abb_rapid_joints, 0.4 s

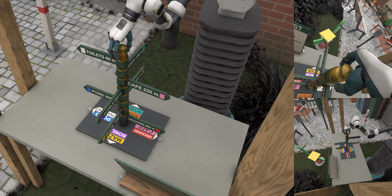R joints 54 19 81 1 -101 17, 597 -413 463, -1 0 -100, 88 -48 0, 48, tips 15 15 124, 24 78 125, 6 78 126, -10 41 63, -22 40 57. Torso joints 448. Base. Camera 1460 -90 1187, -66 -16 -73, -28 96 4
MoveAbsJ [54.3,18.9,80.9,0.8,-100.9,16.6], vmax, fine, tool0;
g_MoveTo 47.7;
Set_thumb [14.9,15.3,124.5];
Set_index [23.6,77.6,125.5];
Set_middle [5.9,78.4,125.6];
Set_ring [-10.3,41.3,62.6];
Set_little [-22.0,39.5,56.6];
Set_torso [447.5];
Set_base [0.0,0.0,0.0];

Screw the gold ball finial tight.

MoveAbsJ [58.7,29.8,73.5,41.0,-101.1,-24.4], vmax, fine, tool0;
g_MoveTo 47.2;
Set_thumb [15.0,15.3,124.5];
Set_index [23.4,77.4,125.5];
Set_middle [6.7,78.3,125.6];
Set_ring [-10.3,40.9,64.3];
Set_little [-21.0,39.5,59.0];
Set_base [-0.1,0.0,0.0];
